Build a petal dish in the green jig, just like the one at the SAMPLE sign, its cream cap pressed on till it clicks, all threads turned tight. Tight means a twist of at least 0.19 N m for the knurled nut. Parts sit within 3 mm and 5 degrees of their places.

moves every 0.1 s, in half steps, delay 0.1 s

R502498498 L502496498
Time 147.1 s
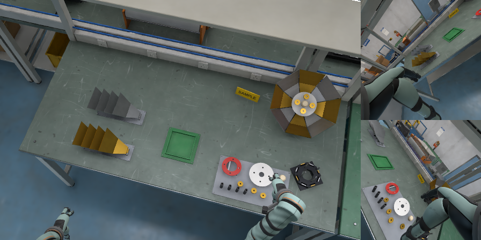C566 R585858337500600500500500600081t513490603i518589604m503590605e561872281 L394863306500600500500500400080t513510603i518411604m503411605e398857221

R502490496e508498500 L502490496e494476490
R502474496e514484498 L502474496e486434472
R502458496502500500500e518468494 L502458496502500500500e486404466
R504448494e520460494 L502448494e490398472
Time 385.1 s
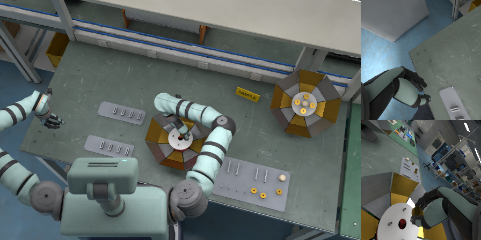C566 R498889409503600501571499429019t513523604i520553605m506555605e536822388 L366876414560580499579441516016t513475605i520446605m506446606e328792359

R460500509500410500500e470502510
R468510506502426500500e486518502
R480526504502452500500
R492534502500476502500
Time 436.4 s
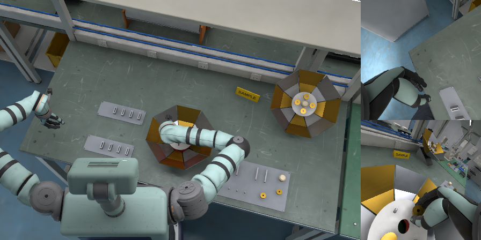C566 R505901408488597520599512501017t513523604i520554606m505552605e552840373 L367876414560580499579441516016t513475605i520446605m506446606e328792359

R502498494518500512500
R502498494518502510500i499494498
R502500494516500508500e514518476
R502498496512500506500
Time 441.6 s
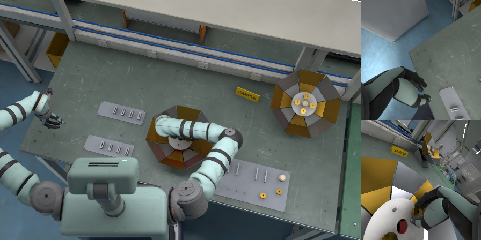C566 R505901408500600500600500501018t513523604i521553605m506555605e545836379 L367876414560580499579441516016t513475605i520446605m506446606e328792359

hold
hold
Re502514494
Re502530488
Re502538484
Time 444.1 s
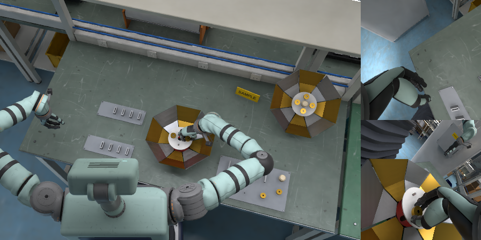C566 R505902408501600499402501522018t512524604i521553606m505555605e570831355 L367875414560580499579441516016t513475605i520446605m506446606e328792359

R500498496502586502500e516512464
R498498496500588502500e509560452
R500500496502598500500
R502498498504606498500t504510498m501496499
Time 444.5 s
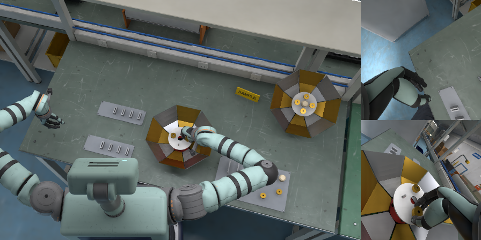C566 R505902407499600498440501580018t511524604i521552606m505555605e574833347 L367876414560580499579441516016t513475605i520446605m506446606e328792359

R502498500502610498500
R502498500502610498500
R500498498502608496500
R500498498502606496500
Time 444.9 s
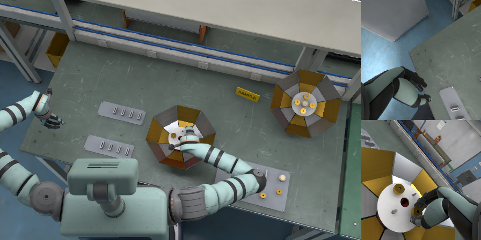C566 R505902408498600499520501598018t513523605i521553606m506554605e567852345 L367875414560580499579441516016t513475605i520446605m506446606e328792359

R500498498500606496500
R498496498500592496500e346624480
R498496500502566494500e335608460
R500498496500540494500t501506499i499496499m500498500
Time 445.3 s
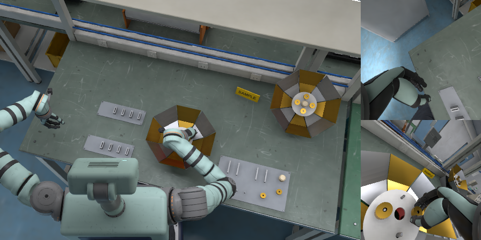C566 R505902408498600501581502559018t513522605i521552606m506554605e542877344 L367876414560580499579441516016t513475605i520446605m506446606e328792359

Rt501500500i500501500m500499500
Rt501499500i500501500m500501500
R502498498500500498500t501498500i500502500m500501499
Rt501498500i500502500m500502500
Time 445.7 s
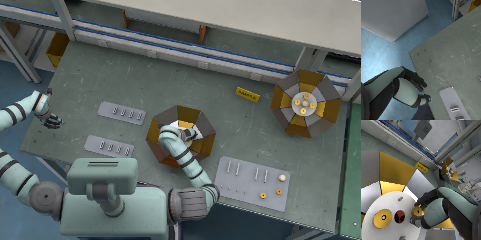C566 R505902408500600500587500549021t513521605i521554606m506555605e526885340 L366876414560580499579441516016t513475605i520446605m506446606e328792359

Rt501497500i500503500m500503500
Rt500496499i500507499m500504500
Rt499498499i499505499
Rt499500500
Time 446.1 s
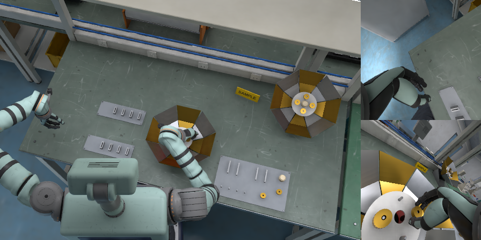C566 R505902408500600500587500549028t514518605i521558605m506558605e526885340 L366876414560580499579441516016t513475605i520446605m506446606e328792359

Ri499501500
R500496498500488500500e520492502
R500496498500466500500e566474507
R502498500500438500500e626438522
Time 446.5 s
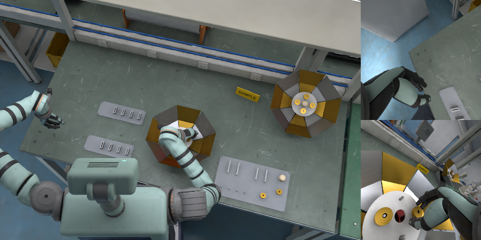C566 R505902408500600500583500555029t513518605i520560605m506560605e527885340 L366876414560580499579441516016t513475605i520446605m506446606e328792359

R504498500500412500500
R506498498498396502500
R504496496498392502500
R500494496498392504500
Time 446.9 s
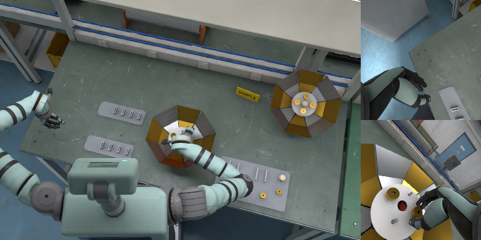C566 R505902408501600500530500595029t513518605i520560605m506560605e557866344 L367875414560580499579441516016t513475605i520446605m506446606e328792359

R498494496498390504500
R500496498500392504500
R502496498500394504500
R502496500500398502500
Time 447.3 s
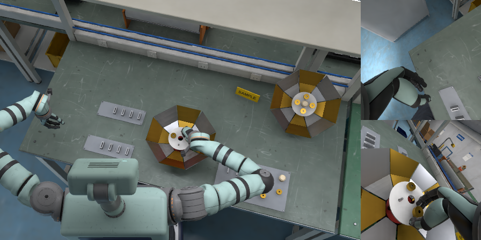C566 R505902407501600499449501586029t513518605i520560605m506560605e572844342 L367875414560580499579441516016t513475605i520446605m506446606e328792359

R504494502500404502500
R502494502498406502500
R500494502498402502500
R498494500500394504500
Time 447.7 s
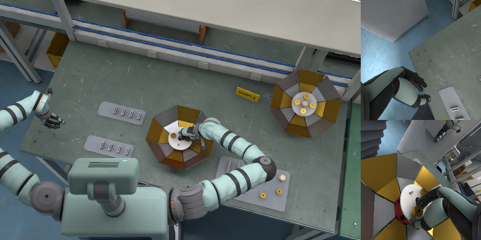C566 R505902408502600500404502529029t513518605i520560605m506560605e573832350 L367876414559580499579441516016t513475605i520446605m506446606e328792359

R496494498500392504500
R496494498498392502500
R498496498498392500500
R498496498500390498500
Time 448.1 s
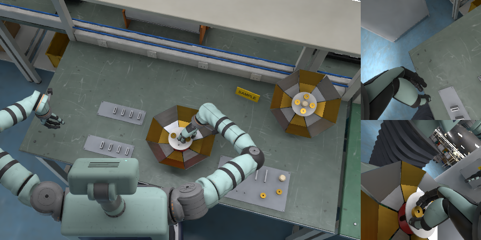C566 R505902407499600500414499449029t513518605i520560605m506560605e564837362 L367875414559580499579441516016t513475605i520446605m506446606e328792359

R500496498500390498500
R500496498500392498500
R498496498500392498500
R500496498500392498500e447484543
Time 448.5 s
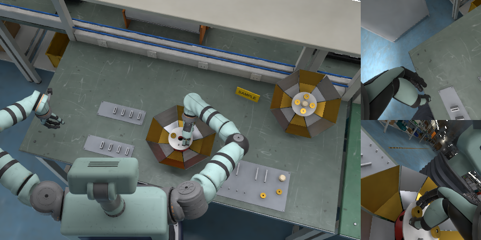C566 R505902407499600500479500402029t513518605i520560605m506560605e551838375 L367876414560580499579441516016t513475605i520446605m506446606e328792359

R500496498500392498500
R500496498500392498500
R500496500502392498500e478492514
R502496500502392498500t500504500i500497500m500498501e490488510
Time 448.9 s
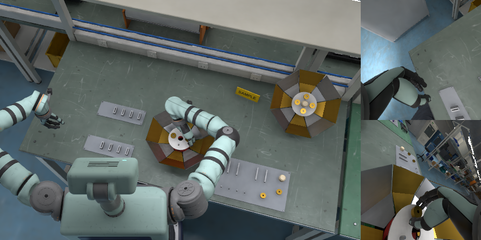C566 R505902407499600500558500419029t513518605i520560605m506560605e542836381 L366876414560580499579441516016t513475605i520446605m506446606e328792359

R502496498500392498500t500506500i500495500m500496501e502492502
R500498498500398500500t500506500m500495500e510496496
R500496498500422500500t500506500i500495500m500494500
R502496498500450500500t500500499i500495500m500499500
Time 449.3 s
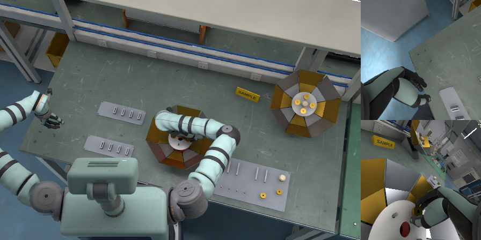C566 R505902408500600500599500484021t513523605i520556605m506556606e543833382 L366876414560580499579441516016t513475605i520446605m506446606e328792359

R502498498500476500500t499502499i500499500m500499499
Rt499507498i500499499m500497498
Rt500512497i499498499m499495498
Rt500511498m499496499
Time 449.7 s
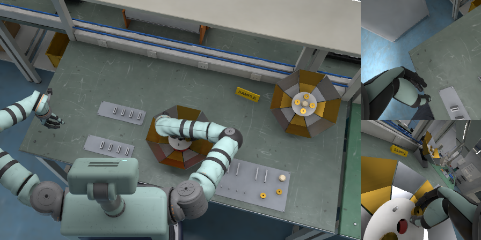C566 R505902408500600500600500501020t514522605i520555605m506555605e545835380 L367876414560580499579441516016t513475605i520446605m506446606e328792359

hold
Rt499509498i500497499m500496499
hold
Ri500496499e502518492
Rt499511497m500495498e504536484
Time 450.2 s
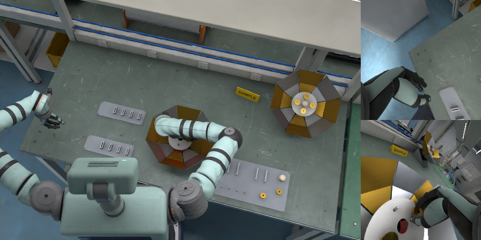C566 R505902408500600500600500500019t514524605i520555605m505555605e545835380 L366876414560580499579441516016t513475605i520446605m506446606e328792359

Rt499512497i499496499m500494498e502540482
R502498496502514500500
R502498496502538500500
R502498498500566500500
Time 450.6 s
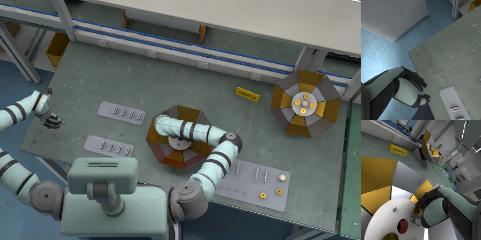C566 R505902408500600500600500496018t514524605i520554605m505555605e545841378 L366876414560580499579441516016t513475605i520446605m506446606e328792359

R502498496498590500500
R502498496500602500500
R502498496500606500500e496490506
R500496496500608502500
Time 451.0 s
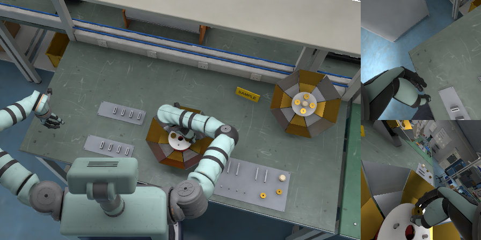C566 R505902408500600500578500437018t513524605i520554605m506555605e541834382 L366876414560580499579441516016t513475605i520446605m506446606e328792359

R500498496500606502500
R500498496500606500500
R500498498500606500500
R500498498500604502500
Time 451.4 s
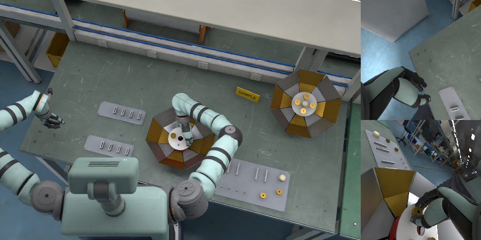C566 R505902408500600500505500400019t513524605i520554605m506555605e545833380 L367875414560580499579441516016t513475605i520446605m506446606e328792359

R500498498500604502500
R500498498500606500500
R500498498502606500500
R500498498502606502500
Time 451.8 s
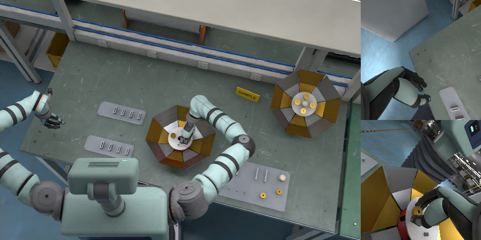C566 R505902407501600499430500429018t512524605i520554605m506555605e558834370 L367875414560580499579441516016t513475605i520446605m506446606e328792359

R500498500502606502500t502512497
R500498500502606500500e545474445
R502500500502606500500
R502500500502600500500
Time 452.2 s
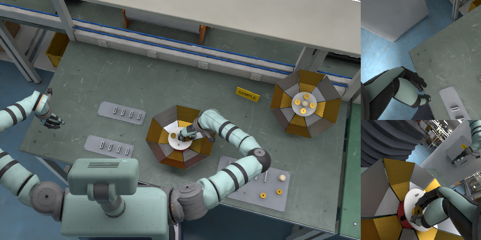C566 R505902408501600500400501503018t513524605i520555605m506555605e569830357 L367875414560580499579441516016t513475605i520446605m506446606e328792359

R500498498502588502500e518488472
R496498496500582502500e513536460
R498500496500592502500e503576454
R500500498502604500500
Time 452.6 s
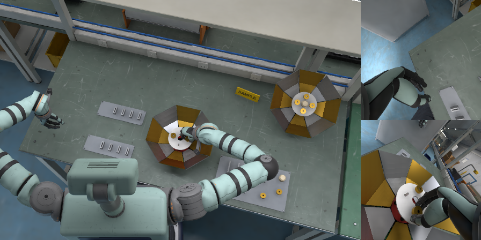C566 R505902407500600499426501568018t513524605i520555605m505556606e574830349 L366876414560580499579441516016t513475605i520446605m506446606e328792359

R500498500502608498500
R500498500502610498500
R502498500502608498500
R502498500502608498500
